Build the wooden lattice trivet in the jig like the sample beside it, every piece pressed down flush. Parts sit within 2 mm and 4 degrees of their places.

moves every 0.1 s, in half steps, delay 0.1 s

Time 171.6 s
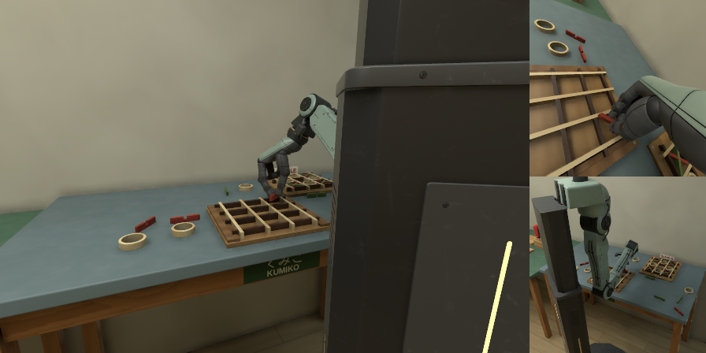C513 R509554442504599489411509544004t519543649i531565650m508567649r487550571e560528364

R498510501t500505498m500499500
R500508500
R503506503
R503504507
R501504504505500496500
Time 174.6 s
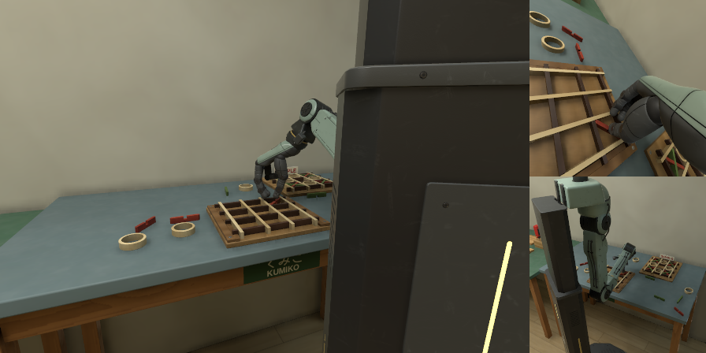C513 R506556444500600500410500545014t519540648i531573650m508573650r487549576e562528359

R498510501
R502508499r500500501
hold
hold
R500496500t500498501i499503500m500502500
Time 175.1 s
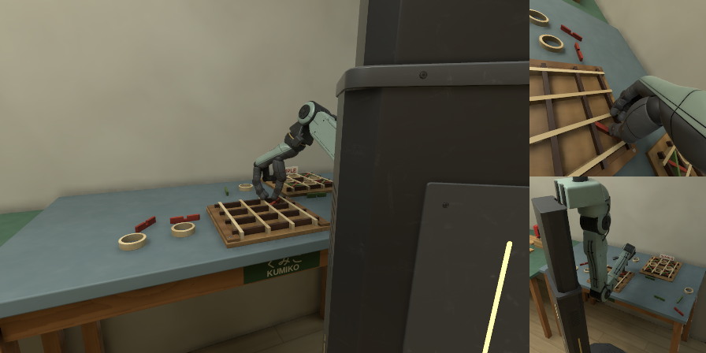C513 R505557444500600500411500545015t519539648i531573650m508573650r487549579e561528359

R500486500t501493501i499507500m500505500
R498474504t501491500i500510500m500509500
R496468514500498500500t500490500i500510500m500510500
R488472536500492500500t500490500i500510500m500511500
R478478559500488500500t500489500i500510500m500511500
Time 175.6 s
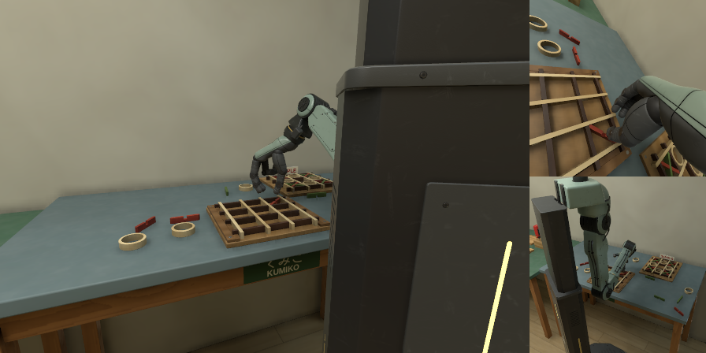C513 R504552447500600500410500543036t520529649i531584650m508584650r487549579e560528362

R470488581500486500500t500488500i500511500m500511500
R464496593500484500500t500489500i500510500m500510500
R464498598500482500500
R464498598500482500500
R464500598501482502500
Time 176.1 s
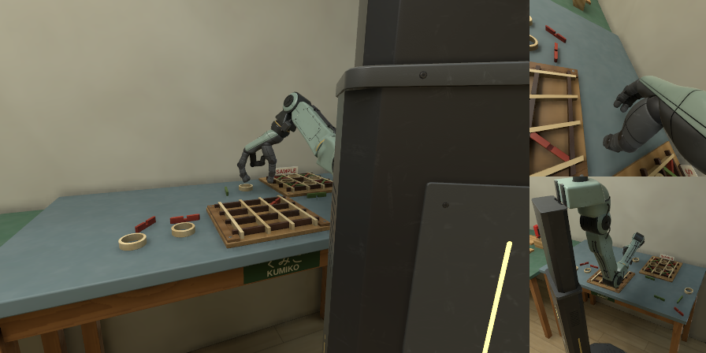C513 R495550470501600499404501529065t519514649i530598650m508598650r487549579e552525388

R464502598503482500500
R466508592503484500500
R470516581501484502500
R478524562501488502500
R484530544503492500500
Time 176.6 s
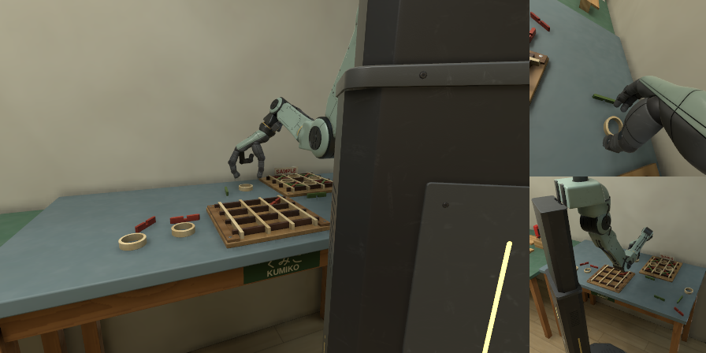C513 R485552494501600499401501513066t519513649i530599650m508599650r487549579e543512414

R490530523
R496524508
R500514500
R500506497501500502500
hold
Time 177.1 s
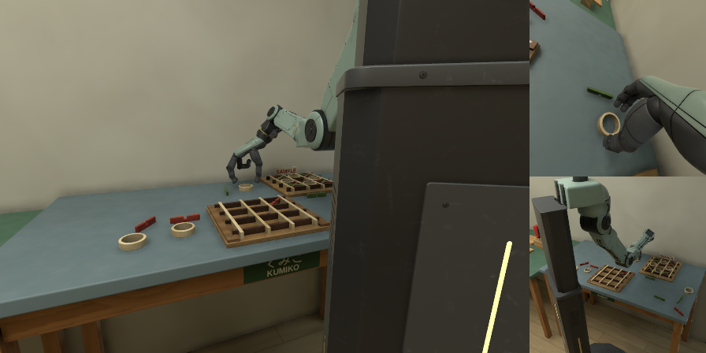C513 R484558499501600500401501510066t519513649i530599650m508599650r487549579e541508420

R500500500
Rt500503500i500499500m500499500
R500510500t500507500i500496500m500495500
R500522500i500495500
R500524500i500495500m500495500
R500520500t500504500i500495500m500495500
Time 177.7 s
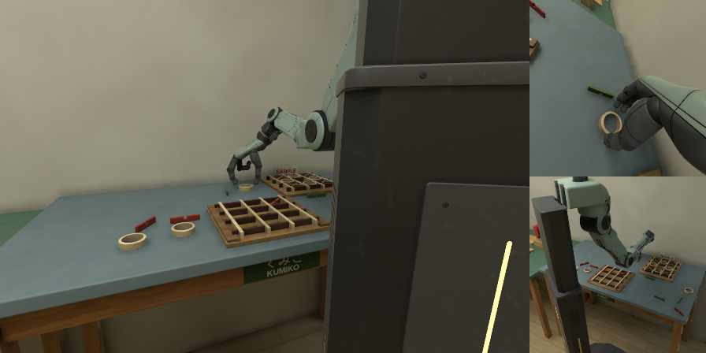C513 R483561499500600500401500511057t520519649i530595650m508595650r487549579e541508420

Ri500495500m500495500
R502504499t500504500i500495500m500495500
Rt500499500i500499500m500495500
Rt500503499i500499499m500499499
Rt500506499i500498499m500499499r500500497
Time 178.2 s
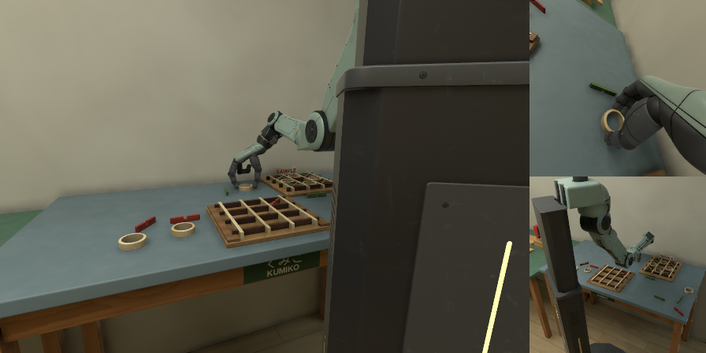C513 R484563499500600500401500510050t520520649i530590650m508589650r487549579e541508419

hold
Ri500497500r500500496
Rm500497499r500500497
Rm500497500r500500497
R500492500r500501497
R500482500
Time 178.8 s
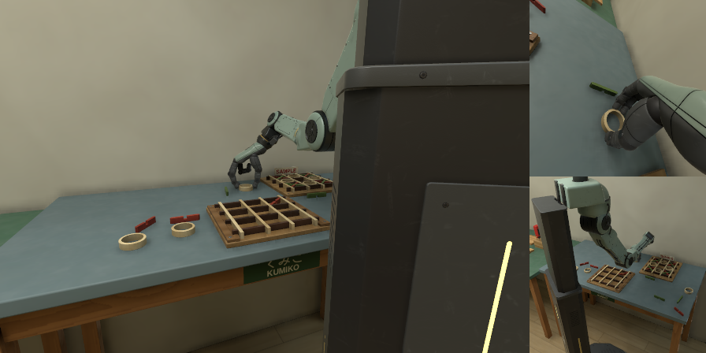C513 R484563499500600500401500510048t519522649i531589650m508589650r487549574e541509419

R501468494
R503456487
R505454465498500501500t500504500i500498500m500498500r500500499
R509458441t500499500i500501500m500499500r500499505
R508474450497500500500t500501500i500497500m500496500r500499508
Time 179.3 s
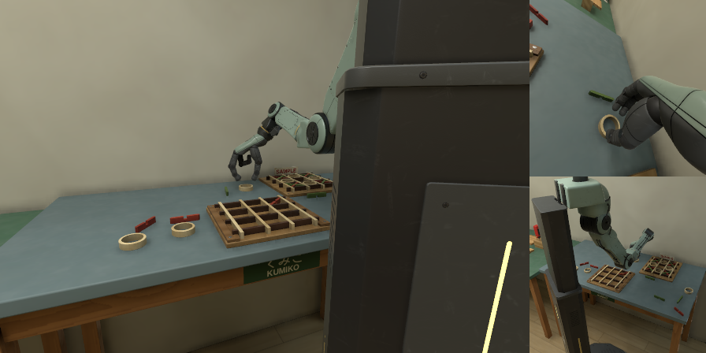C513 R484554495500600500401500511040t520527648i531587650m508586650r487550572e542511417

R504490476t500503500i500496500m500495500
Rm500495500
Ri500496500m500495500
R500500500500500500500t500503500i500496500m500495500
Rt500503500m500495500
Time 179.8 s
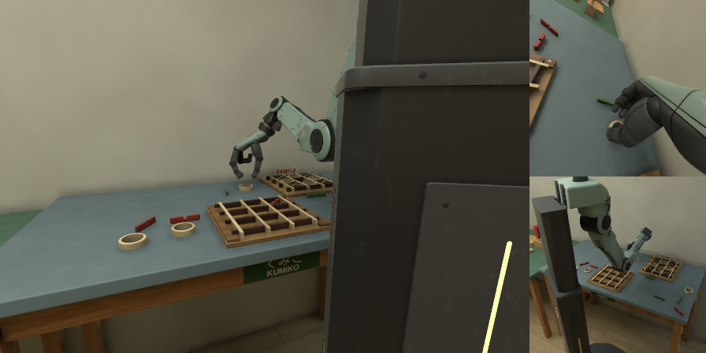C513 R485551489500600499401500511032t520530648i531582650m508580650r487549580e543514412

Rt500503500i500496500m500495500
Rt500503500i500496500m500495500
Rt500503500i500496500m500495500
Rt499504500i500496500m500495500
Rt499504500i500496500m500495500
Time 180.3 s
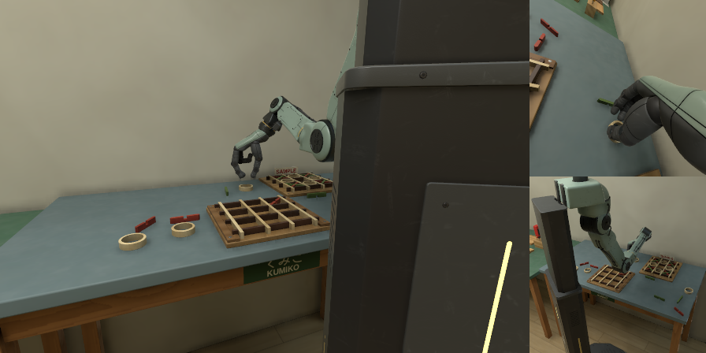C513 R485551488500600499401500511021t520534648i531576650m508572650r487549580e543514412

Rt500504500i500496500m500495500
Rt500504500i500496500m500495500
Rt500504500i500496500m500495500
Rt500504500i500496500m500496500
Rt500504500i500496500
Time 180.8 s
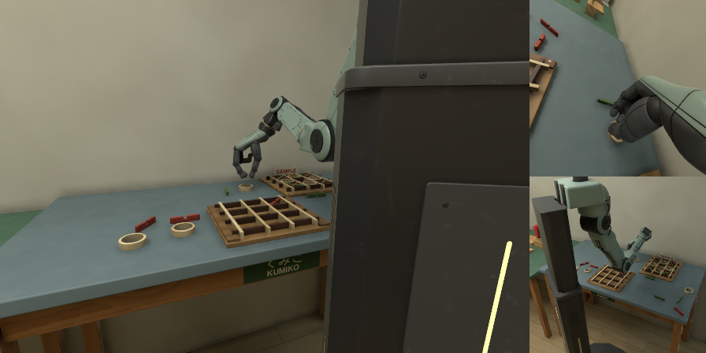C513 R485551488500600499401500511007t519540648i531570650m508564650r487549580e543514412

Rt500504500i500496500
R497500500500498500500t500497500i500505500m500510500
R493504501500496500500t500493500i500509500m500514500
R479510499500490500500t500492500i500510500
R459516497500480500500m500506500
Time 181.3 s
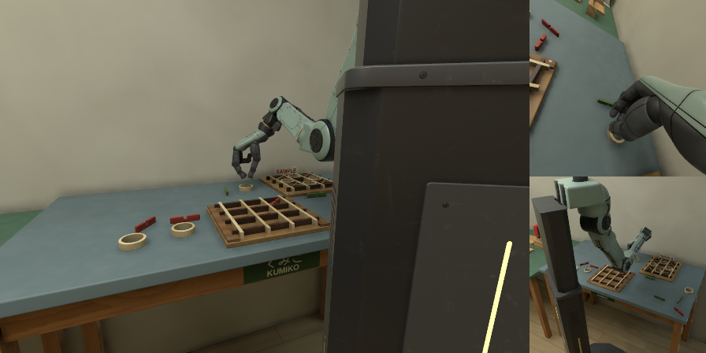C513 R485551488500600499400500509010t520541648i531571650m508570650r487549580e543513412

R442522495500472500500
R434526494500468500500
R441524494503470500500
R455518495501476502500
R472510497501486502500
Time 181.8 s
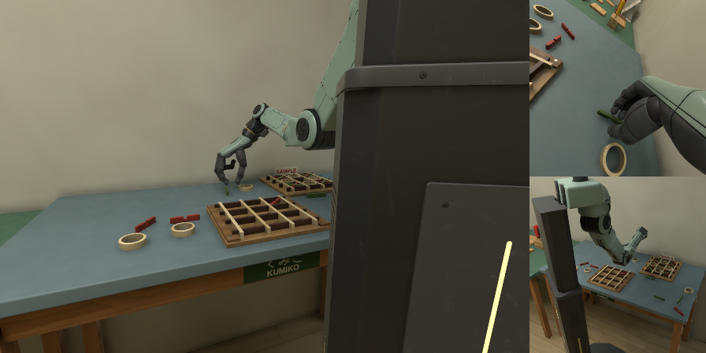C513 R470557487501600500401501484021t520536648i531576650m508576650r487549580e535507419

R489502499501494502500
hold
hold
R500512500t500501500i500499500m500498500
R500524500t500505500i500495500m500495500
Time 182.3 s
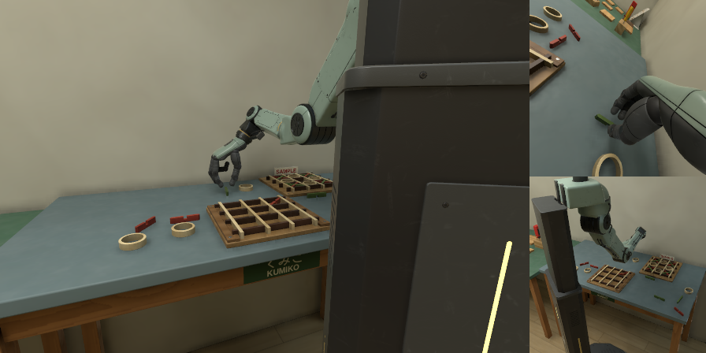C513 R466558486500600500403500477021t520536648i531576650m508576650r487549580e532504421

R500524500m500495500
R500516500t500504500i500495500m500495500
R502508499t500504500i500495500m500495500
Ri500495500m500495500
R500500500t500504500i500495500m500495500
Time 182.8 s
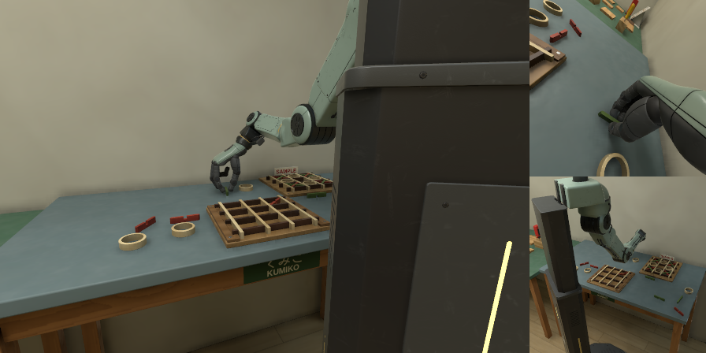C513 R466563486500600500403500477009t520542648i531570650m508569650r487549580e532505421

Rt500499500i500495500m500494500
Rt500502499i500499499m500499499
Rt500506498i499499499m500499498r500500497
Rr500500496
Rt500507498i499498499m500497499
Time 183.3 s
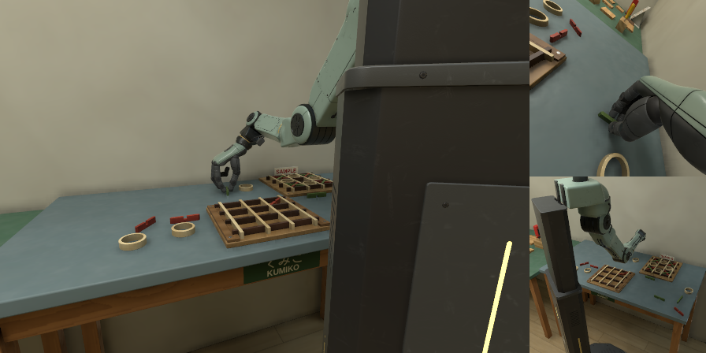C513 R466563486500600500403500477005t520542649i531567650m508566650r487549579e532505421

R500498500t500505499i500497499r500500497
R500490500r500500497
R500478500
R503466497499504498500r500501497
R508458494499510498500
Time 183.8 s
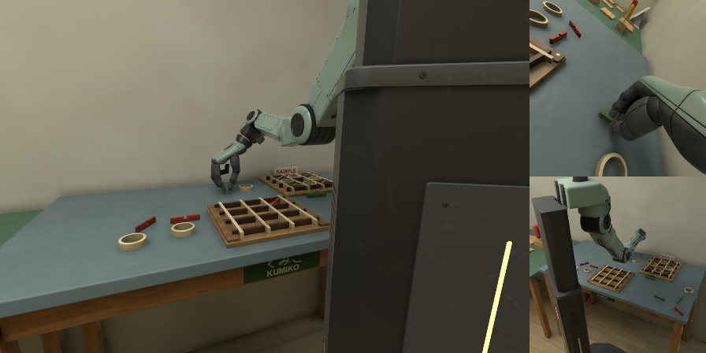C513 R466561486500600500403500477004t520543649i531567650m509566650r487549574e532505421

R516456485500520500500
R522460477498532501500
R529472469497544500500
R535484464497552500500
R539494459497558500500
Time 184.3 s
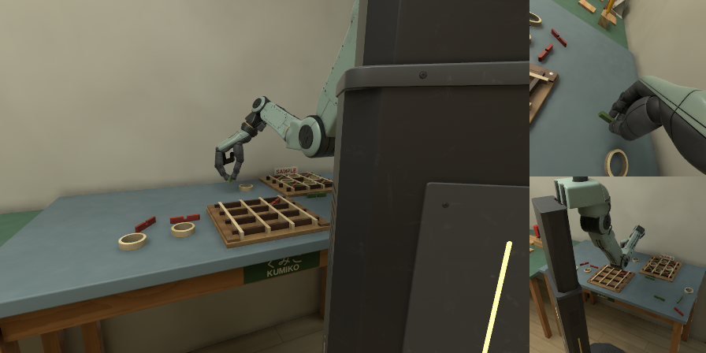C513 R471551482500600499400500502004t520543649i531567650m509566650r487550571e537513411

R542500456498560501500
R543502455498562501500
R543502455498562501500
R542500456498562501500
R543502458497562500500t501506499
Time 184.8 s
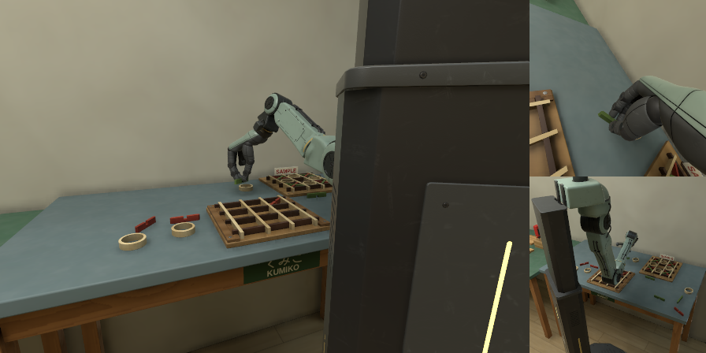C513 R483550470497600498417499556004t520543649i531567650m509566650r487550571e548524387

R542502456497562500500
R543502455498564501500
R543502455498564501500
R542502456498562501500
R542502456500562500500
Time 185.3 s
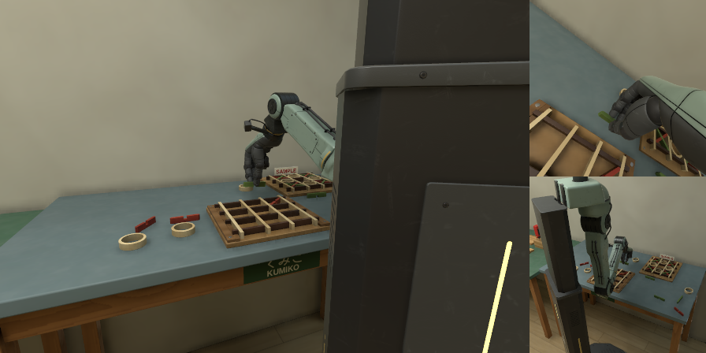C513 R495550458494600499464499593004t520543649i531567650m509566650r487550571e557528367

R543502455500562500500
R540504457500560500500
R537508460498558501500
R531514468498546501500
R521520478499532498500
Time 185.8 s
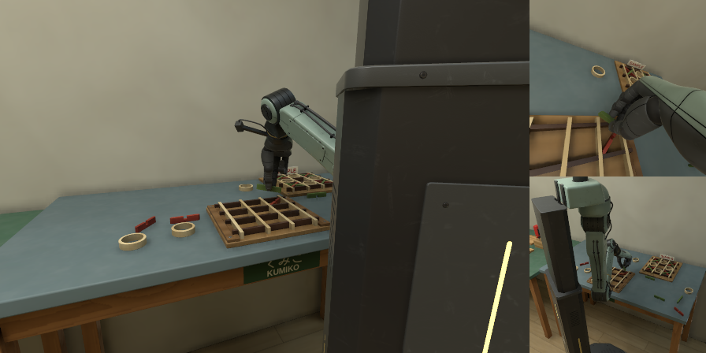C513 R506550447492600503521498598004t520543649i531567650m509566650r487550571e564528358

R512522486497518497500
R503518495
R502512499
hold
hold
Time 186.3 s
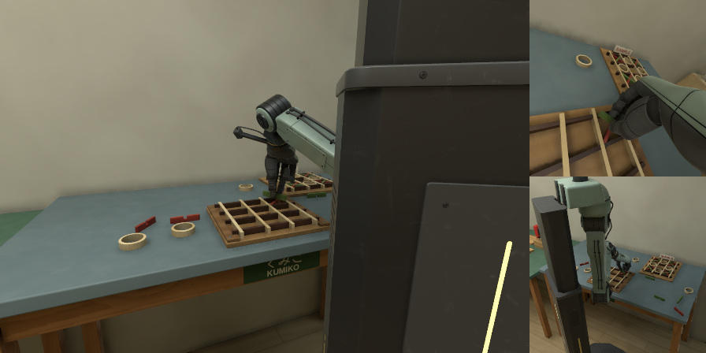C513 R509555443493600504536499593004t520543649i531567650m509566650r487550571e566528357

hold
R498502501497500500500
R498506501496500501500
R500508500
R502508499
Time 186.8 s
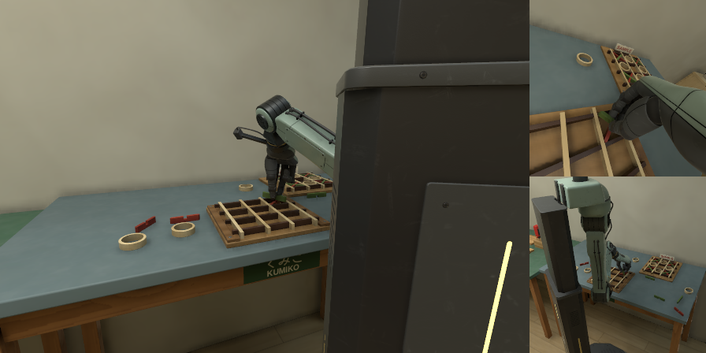C513 R509556443493600502536501593004t520543649i531567650m509566650r487550571e565528357

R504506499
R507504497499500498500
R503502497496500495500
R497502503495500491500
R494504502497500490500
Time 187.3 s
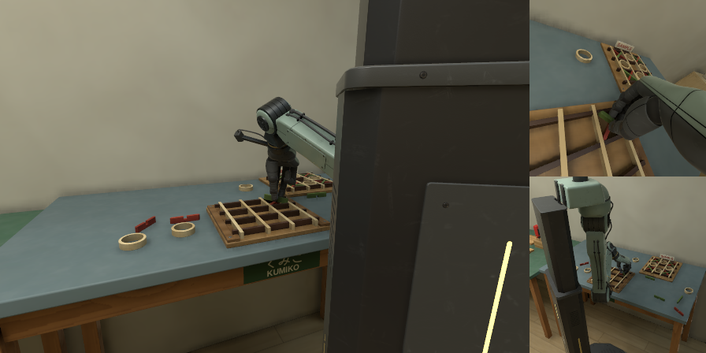C513 R510557443495600500536501593004t520543649i531567650m509566650r487550571e566528357

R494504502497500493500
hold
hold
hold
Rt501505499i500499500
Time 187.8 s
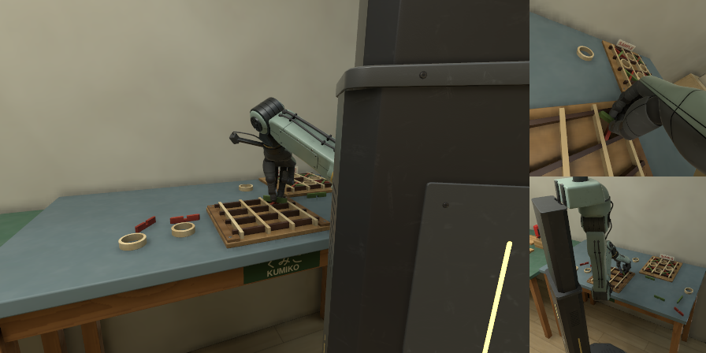C513 R510557443500600498536502593004t520543649i531567650m509566650r487550571e563528360

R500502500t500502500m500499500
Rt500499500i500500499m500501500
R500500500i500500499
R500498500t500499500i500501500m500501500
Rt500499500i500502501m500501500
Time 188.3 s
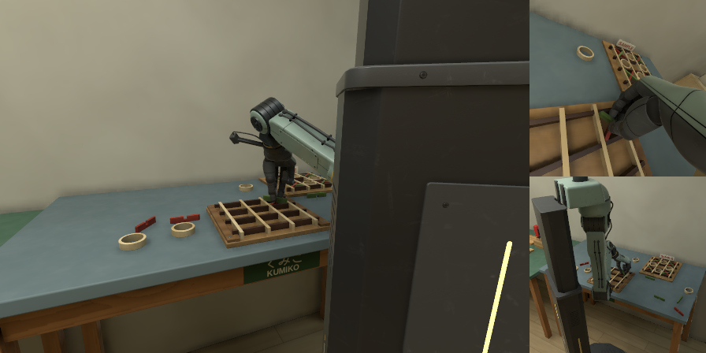C513 R510557443500600498536502593006t520542649i531568649m509567651r487550571e563528360

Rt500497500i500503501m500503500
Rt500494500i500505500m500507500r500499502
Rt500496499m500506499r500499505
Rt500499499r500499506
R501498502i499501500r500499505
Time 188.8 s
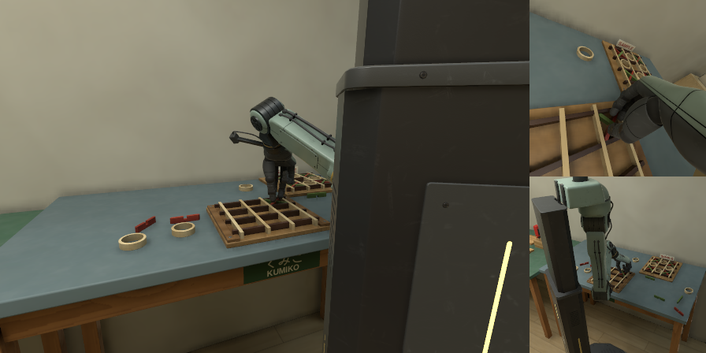C513 R510557443500600498536502593017t520537649i531573650m509574650r487549575e563528360

R503496507502500499500m499500500r500500503
R507494515503500500500r500500502
R509498521503500500500
R509502521
R506508513
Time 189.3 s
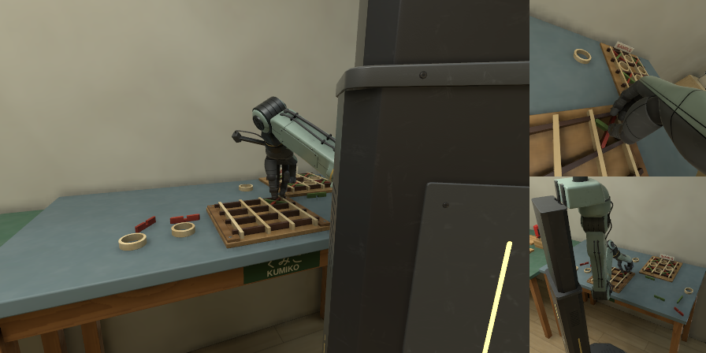C513 R511556447500600500536500593017t520538648i530574650m508574650r487548579e562528360

R501510504
R500506500
Ri501501500
hold
Rt499500501
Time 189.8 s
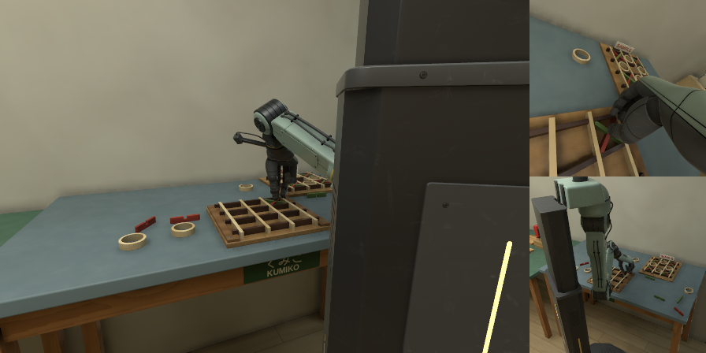C513 R512557448500600500536500593017t520538648i531574650m508574650r487548579e562528360

Ri500501500
Rt499497501i500504500m500503500
R500496500t499492500i500506500m500506500
R500486500t499486500i500509500m500509500
R505472503t500487500i500510500m500510500
R516462507t501489500i500511500m500511500
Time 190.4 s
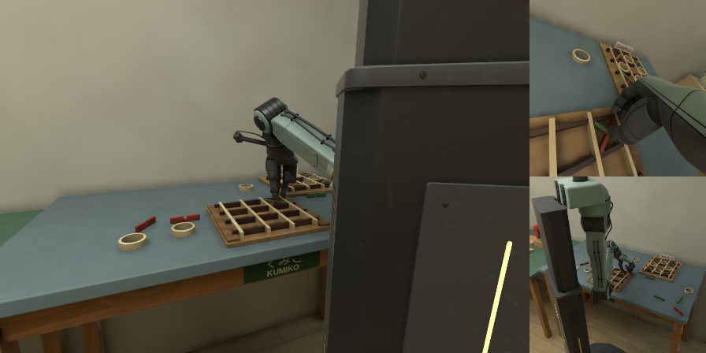C513 R512556448500600500536500593029t519532649i531580650m508580650r487548579e562528361

R538464516t501491500i500511500m500511500
R561470528500498500500t500491500i500511500m500511500
R580482536t500492500i500508500m500509500
R591492540500498500500i500505500
R595498542
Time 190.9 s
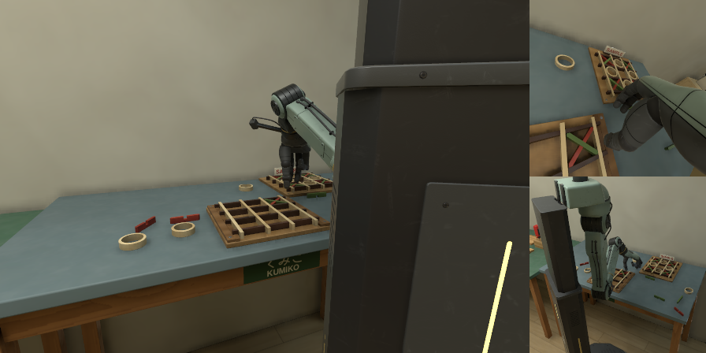C513 R524548454499600500535500594062t519516649i531597650m508597650r487548579e561528361

R595500542502498499500
R595500544
R595500544502498499500
R598500545
R602502547502498499500
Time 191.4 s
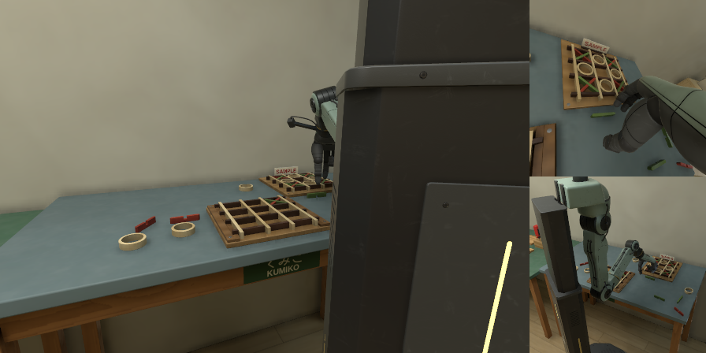C513 R550548466499600499533501594066t519514649i531599650m508599650r487548579e561528361

R606500548
R606500548502498496500
R606500548502498496500
R604500547502498499500
R604500547502498499500
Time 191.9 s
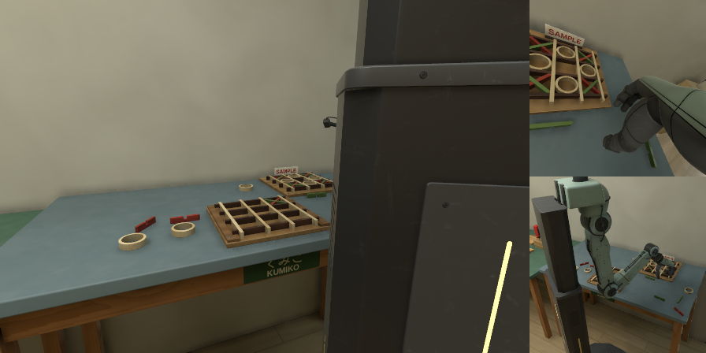C513 R578548480500600500531501595066t519514649i531599650m508599650r487548579e562528373

R606502548502498499500
R603508548502498499500
R596520543
R581530537500498497500
R557538526
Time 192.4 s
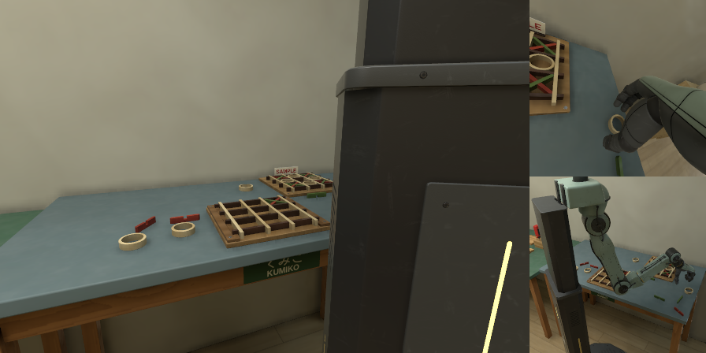C513 R607550493499600500529500596066t519514649i531599650m508599650r487548579e572524389

R533536515
R512530508502500499500
R501520502
hold
hold
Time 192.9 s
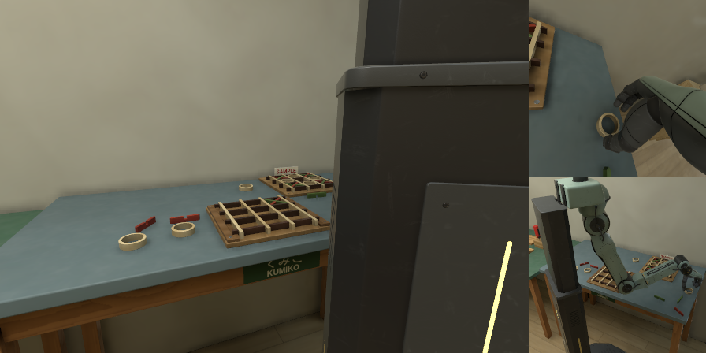C513 R615558497500600500528500596066t519513649i531599650m508599650r487548579e575523392

R498500501
hold
hold
R500512500t500503500i500498500m500499500
R500524500t500506500i500495500m500495500
R500524500t500506500
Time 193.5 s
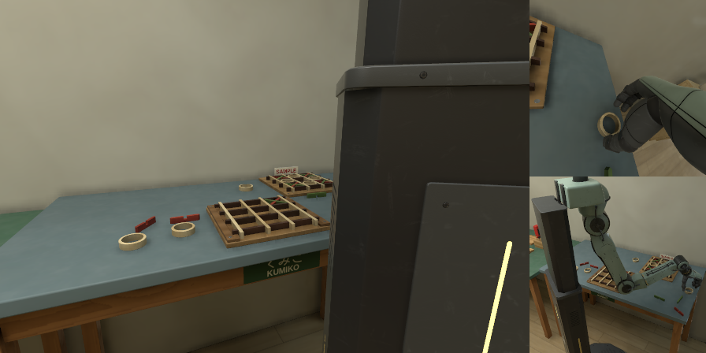C513 R615559497500600500528500596066t519514649i531599650m508599650r487548579e575523392

R500516500i500495500m500495500
R500508500t500504500i500495500m500495500
Ri500495500m500495500
Rt500504500i500495500m500495500
Rt500499500i499500500m500495500
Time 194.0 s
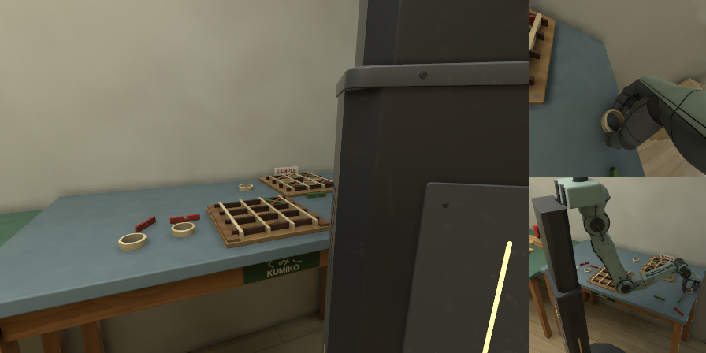C513 R615563497500600500528500596051t520521649i531591650m508591650r487548579e575523391

Ri500501500m500495500
Rt500504499i500498500m501500500
Rt500508499i500496500m500500499r500500497
Rr500500496
Rm500498499
